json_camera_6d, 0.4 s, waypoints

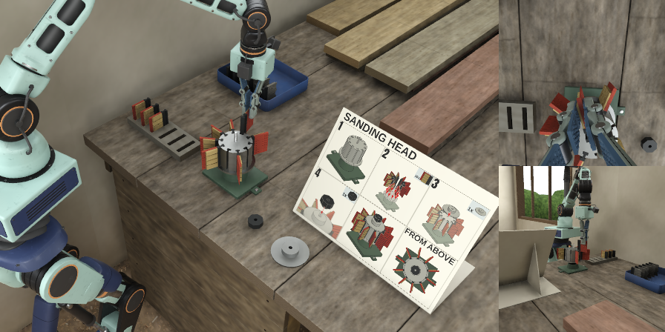R 0 -149 1524, -5 72 69, 89 34 -29, 8. Base. Camera 1105, 3 -74 -68
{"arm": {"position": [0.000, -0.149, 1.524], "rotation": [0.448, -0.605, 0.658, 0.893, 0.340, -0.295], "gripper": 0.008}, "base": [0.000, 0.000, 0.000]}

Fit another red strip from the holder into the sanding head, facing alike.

{"arm": {"position": [-0.002, -0.120, 1.551], "rotation": [0.448, -0.605, 0.659, 0.893, 0.341, -0.294], "gripper": 0.000}, "base": [0.000, 0.000, 0.000]}
